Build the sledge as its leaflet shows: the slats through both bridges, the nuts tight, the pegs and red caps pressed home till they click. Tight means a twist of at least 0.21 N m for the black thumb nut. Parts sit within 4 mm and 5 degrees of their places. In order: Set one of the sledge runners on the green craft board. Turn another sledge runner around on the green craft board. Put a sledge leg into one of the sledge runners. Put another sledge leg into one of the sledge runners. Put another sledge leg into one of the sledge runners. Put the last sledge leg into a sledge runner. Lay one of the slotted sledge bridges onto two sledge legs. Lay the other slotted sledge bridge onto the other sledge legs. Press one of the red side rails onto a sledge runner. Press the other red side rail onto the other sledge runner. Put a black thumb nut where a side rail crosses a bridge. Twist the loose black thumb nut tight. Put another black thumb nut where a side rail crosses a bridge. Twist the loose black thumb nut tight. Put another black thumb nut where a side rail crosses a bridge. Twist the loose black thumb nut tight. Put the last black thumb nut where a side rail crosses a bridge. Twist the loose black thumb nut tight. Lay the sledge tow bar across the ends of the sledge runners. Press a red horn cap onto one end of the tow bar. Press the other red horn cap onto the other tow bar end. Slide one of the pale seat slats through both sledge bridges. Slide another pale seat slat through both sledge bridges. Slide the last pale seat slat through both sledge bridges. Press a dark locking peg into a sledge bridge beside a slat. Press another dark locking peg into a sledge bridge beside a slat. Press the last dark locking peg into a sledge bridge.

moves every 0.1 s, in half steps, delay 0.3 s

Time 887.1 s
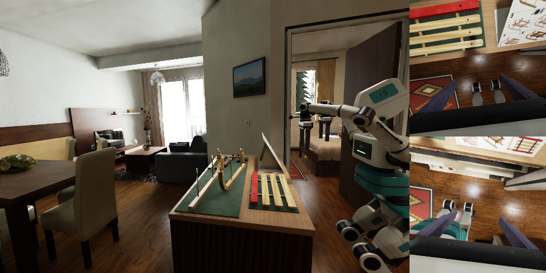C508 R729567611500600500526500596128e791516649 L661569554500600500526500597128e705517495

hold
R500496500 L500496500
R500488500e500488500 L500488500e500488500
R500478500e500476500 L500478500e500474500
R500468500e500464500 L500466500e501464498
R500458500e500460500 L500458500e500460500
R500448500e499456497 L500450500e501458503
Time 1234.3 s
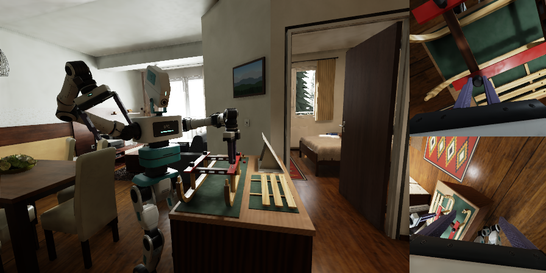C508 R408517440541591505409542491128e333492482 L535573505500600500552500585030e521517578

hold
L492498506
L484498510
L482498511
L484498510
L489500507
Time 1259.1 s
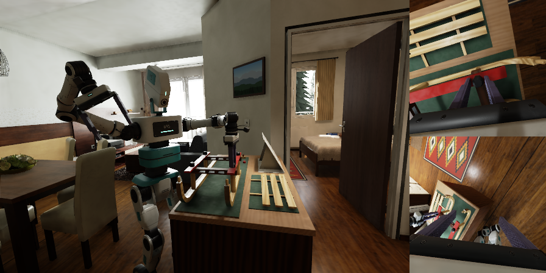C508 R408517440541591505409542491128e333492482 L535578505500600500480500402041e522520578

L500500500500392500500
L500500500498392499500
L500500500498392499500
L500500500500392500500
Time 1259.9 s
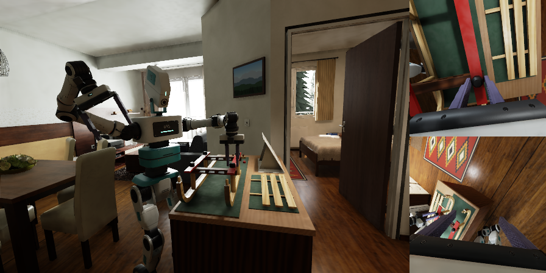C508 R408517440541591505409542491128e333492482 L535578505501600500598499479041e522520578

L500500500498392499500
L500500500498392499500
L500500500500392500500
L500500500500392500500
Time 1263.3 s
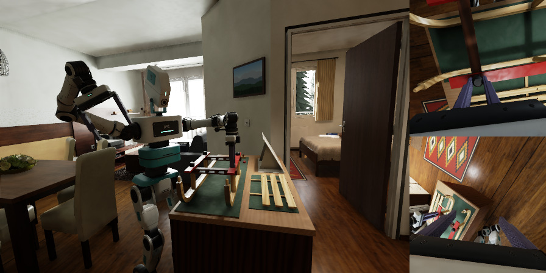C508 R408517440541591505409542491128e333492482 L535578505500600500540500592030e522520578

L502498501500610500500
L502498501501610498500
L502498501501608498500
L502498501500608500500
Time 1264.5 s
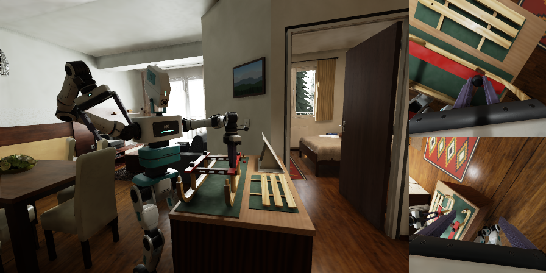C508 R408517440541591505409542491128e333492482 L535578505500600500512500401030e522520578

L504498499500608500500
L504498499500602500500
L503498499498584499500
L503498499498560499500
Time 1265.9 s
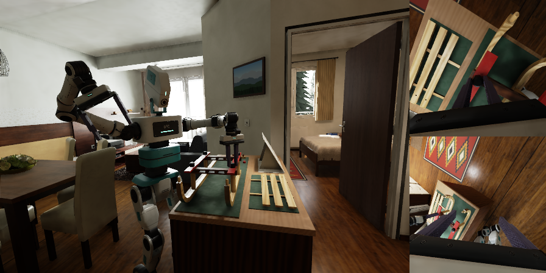C508 R408517440541591505409542491128e333492482 L535578505500600500407500462041e522520578

L500500500500476500500
L500500500500450500500
L498500499500424500500
L500500500500402500500
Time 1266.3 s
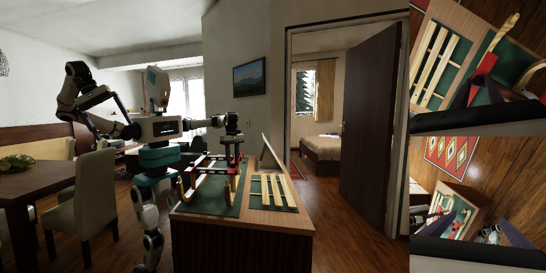C508 R408517440541591505409542491128e333492482 L535578505500600500411500455041e522520578

L500500500500394500500
L500500500500392500500
L500500500500390500500
L500500500500390500500
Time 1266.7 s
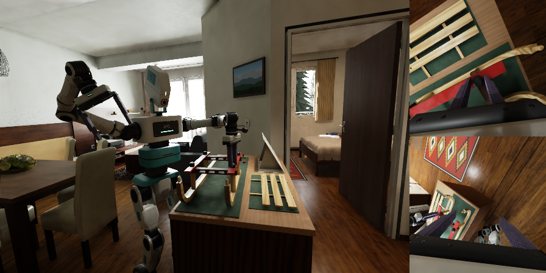C508 R408517440541591505409542491128e333492482 L535578505501600500450500413041e522520578

L500500500500392500500
L500500500498392499500
L500500500498392499500
L500500500499392502500
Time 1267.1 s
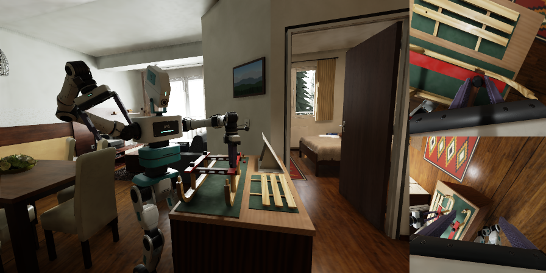C508 R408517440541591505409542491128e333492482 L535578505501600500531500405041e521520578

L498500499499392502500
L498500499500390500500
L500500500500390500500
L500500500500392500500
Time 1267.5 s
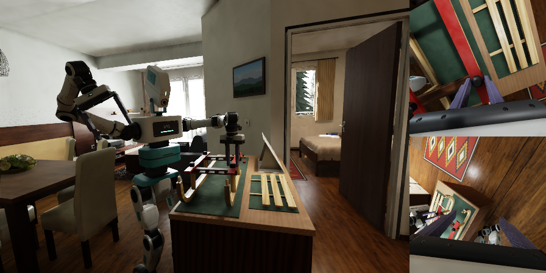C508 R408517440541591505409542491128e333492482 L535578505500600500591500458041e522520578

L500500500500392500500
L500500500500392500500
L500500500500392500500
L500500500500392500500
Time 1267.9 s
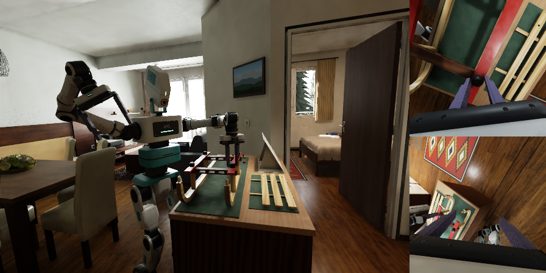C508 R408517440541591505409542491128e333492482 L535578505500600500592500539041e522520578

L500500500500390500500
L500500500500390500500
L500500500500392500500
L500498500500392500500
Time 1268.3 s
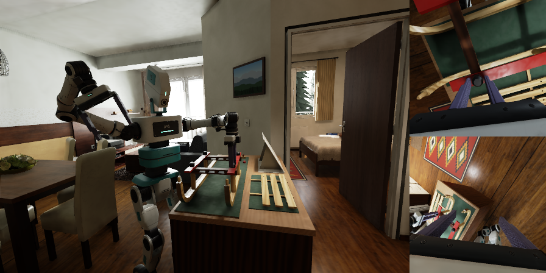C508 R408517440541591505409542491128e333492482 L535578505500600500533500594041e522520578

L500498500500392500500
L500500500500392500500
L502500501500406500500
L502500501500426500500
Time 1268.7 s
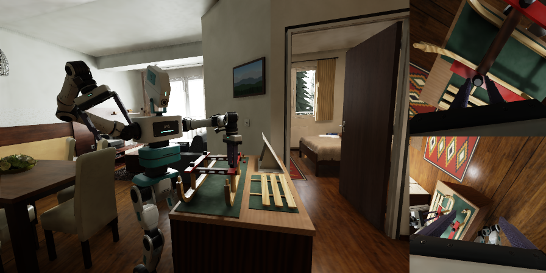C508 R408517440541591505409542491128e333492482 L535578505500600500443500582041e522520578

L500500500500456500500
L500500500500484500500
hold
hold
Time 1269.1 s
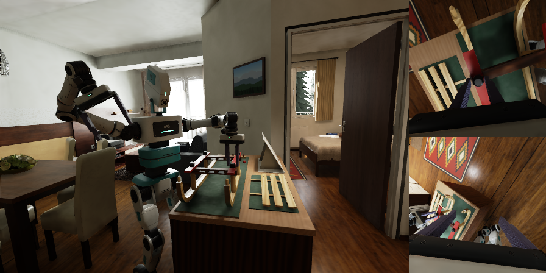C508 R408517440541591505409542491128e333492482 L535578505501600500409501541041e522520578

L500500500502500501460
hold
hold
hold
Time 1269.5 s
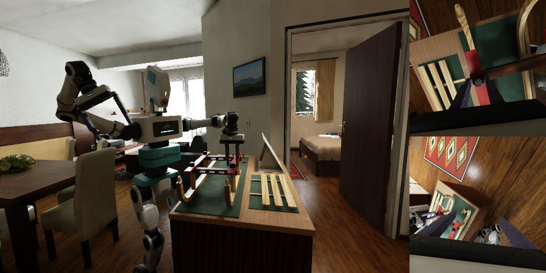C508 R408517440541591505409542491128e333492482 L535578505501600500408501538041e522520578

L502500501498500499500
hold
L502500501500510500500
L502500501500536500500
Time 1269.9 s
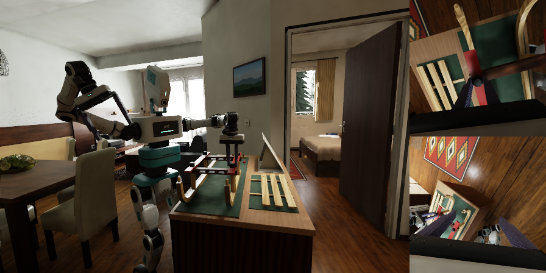C508 R408517440541591505409542491128e333492482 L535578505500600501408500538030e521520578

L502500501500564500500
L502500501500588500500
L502500501500604500500
L502500501500608500500
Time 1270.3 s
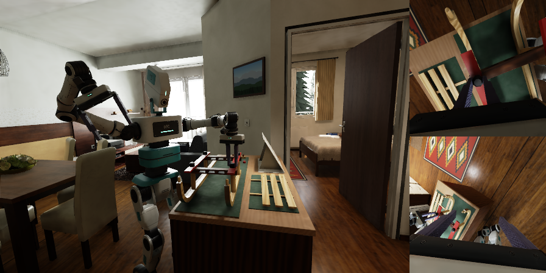C508 R408517440541591505409542491128e333492482 L535578505500600500417500555030e522520578

L502500501500608500500
L502500501500608500500
L502500501500610500500
L502500501500610500500
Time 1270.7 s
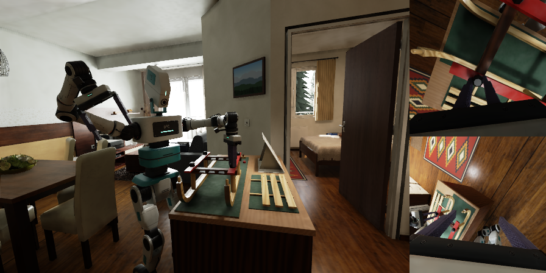C508 R408517440541591505409542491128e333492482 L535578505500600500479500598030e521520578

L502500501500608500500
L502500501500608500500
L502500501500610500500
L502500501500610500500
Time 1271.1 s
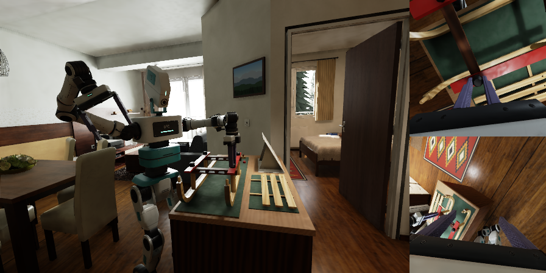C508 R408517440541591505409542491128e333492482 L535578505500600500567500575030e521520578

L502500501500608500500
L502500501500608500500
L502500501500610500500
L502500501500610500500
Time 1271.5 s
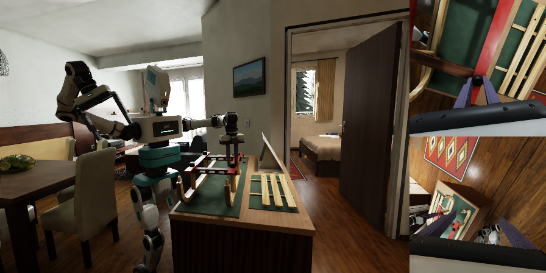C508 R408517440541591505409542491128e333492482 L535578505500600500600500501030e522520578

L502500501500608500500
L502498501500608500500
L502498501500608500500
L502498501500610500500
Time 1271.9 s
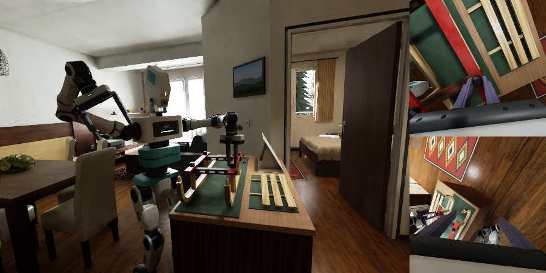C508 R408517440541591505409542491128e333492482 L535578505500600500575500434030e522520578

L502498501500610500500
L502498501500608500500
L502498501500608500500
L502498501500610500500
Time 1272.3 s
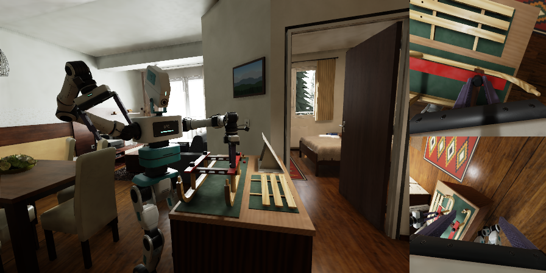C508 R408517440541591505409542491128e333492482 L535578505500600500501500400030e522520578

L502498501501602498500
L502498501501584498500
L502498501500560500500
L502498501500530500500
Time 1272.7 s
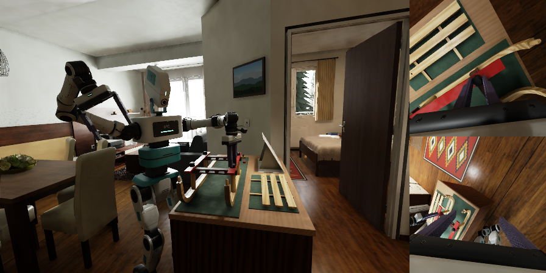C508 R408517440541591505409542491128e333492482 L535578505500600500422500438030e522520578

hold
hold
L502498501500500500511
hold
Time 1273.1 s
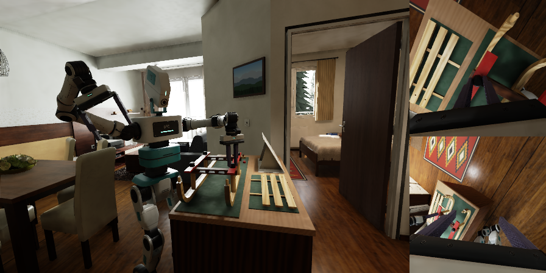C508 R408517440541591505409542491128e333492482 L535578505500600500407500462030e522520578

hold
hold
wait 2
L498500499500498500500
L498500499500478500500
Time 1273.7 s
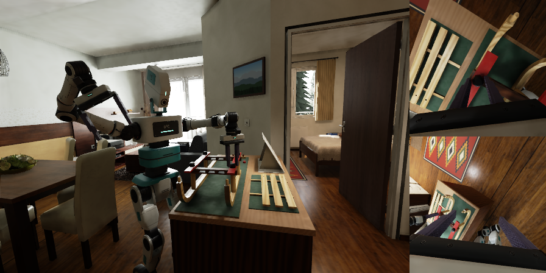C508 R408517440541591505409542491128e333492482 L535578505500600500407500462041e522520578

L500500500500450500500
L500500500500422500500
L500500500500402500500
L500500500500394500500
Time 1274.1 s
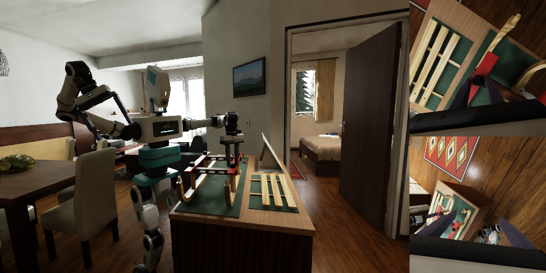C508 R408517440541591505409542491128e333492482 L535578505500600500413500451041e522520578

L500500500500392500500
L500500500500392500500
L500500500500392500500
L500500500500390500500
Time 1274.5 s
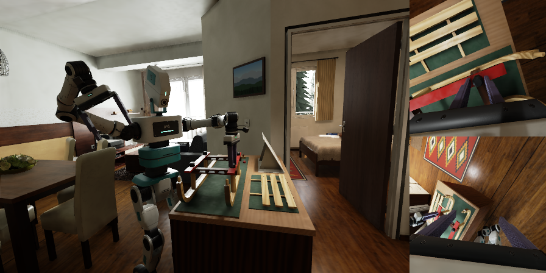C508 R408517440541591505409542491128e333492482 L535578505500600500459500409041e522520578

L500500500500390500500
L500500500500392500500
L500500500500392500500
L498500499498392499500
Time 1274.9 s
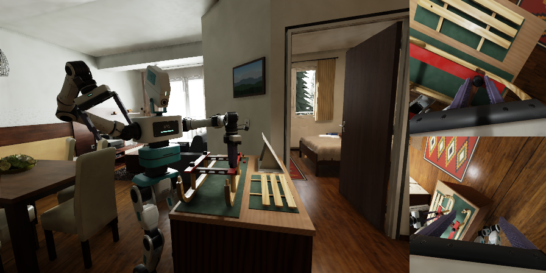C508 R408517440541591505409542491128e333492482 L535578505500600500540500408041e522520578

L498500499498392499500
L500500500500392500500
L502500501500390500500
L500500500500390500500
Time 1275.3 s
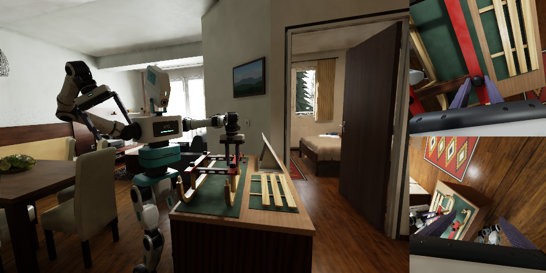C508 R408517440541591505409542491128e333492482 L535578505501600500595499468041e522520578

L500500500500392500500
L500500500500392500500
L500500500500392500500
L500500500500392500500
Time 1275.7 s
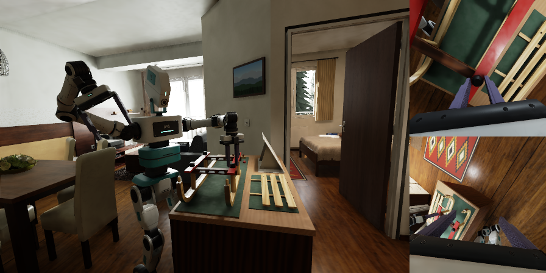C508 R408517440541591505409542491128e333492482 L535578505501600500587499549041e522520578

L500500500500392500500
L500500500500390500500
L500500500500390500500
L500500500500392500500
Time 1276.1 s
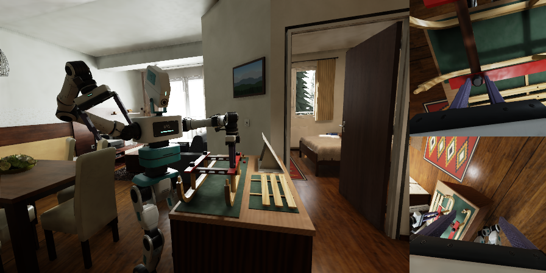C508 R408517440541591505409542491128e333492482 L535578505500600500523500597041e522520578

L500500500500394500500
L500500500500406500500
L500500500500426500500
L500500500500456500500
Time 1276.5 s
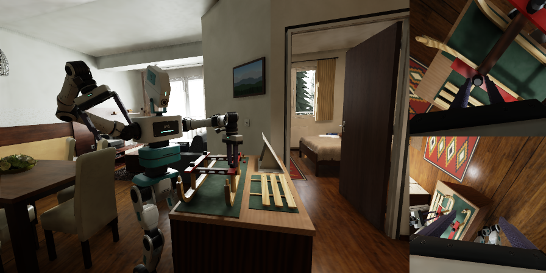C508 R408517440541591505409542491128e333492482 L535578505500600500435500576041e522520578

L500500500500484500500
hold
L500500500500500500500
hold
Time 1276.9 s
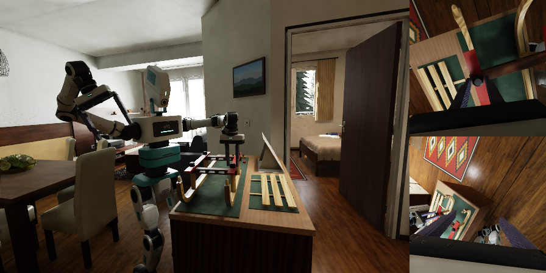C508 R408517440541591505409542491128e333492482 L535578505500600500408500540041e522520578

L500500500500500500460
hold
hold
hold
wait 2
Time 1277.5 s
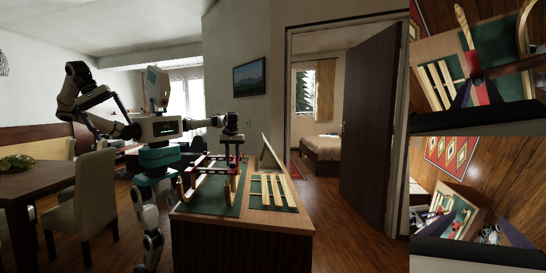C508 R408517440541591505409542491128e333492482 L535578505500600500408500539031e522520578

L500500500500502500500
L500500500500522500500
L500500500500550500500
L500500500500576500500
L500500500500596500500
L500500500500604500500
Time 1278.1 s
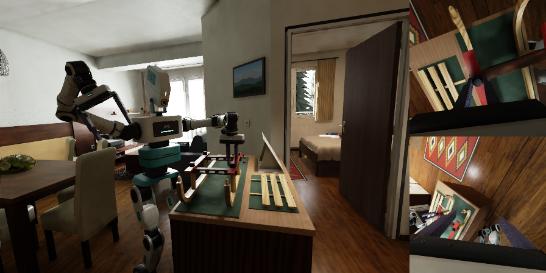C508 R408517440541591505409542491128e333492482 L535578505500600500416500555030e522520578

L500500500500606500500
L500500500500608500500
L500500500500608500500
L500500500500606500500
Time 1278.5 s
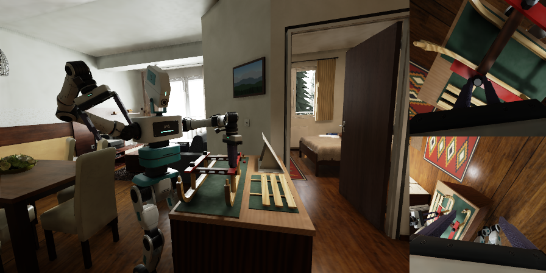C508 R408517440541591505409542491128e333492482 L535578505500600500468500595030e522520578

L500500500500606500500
L500500500500608500500
L500500500500608500500
L502500501500606500500
